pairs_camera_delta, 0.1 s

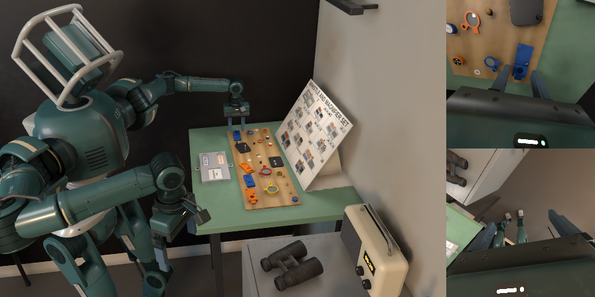R -100 221 861, 4 84 54, -43 50 -75, 110. L 61 -92 1741, 3 84 54, -100 5 -3, 44. Base. Camera 904, -4 -84 -54

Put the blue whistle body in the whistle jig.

R: position x=+0 y=+0 z=+0 | L: position x=+0 y=+1 z=+2 rotation rx=+0.2 ry=+0.0 rz=-0.2 | base forward=+0 left=+0 turn_left=+0.0
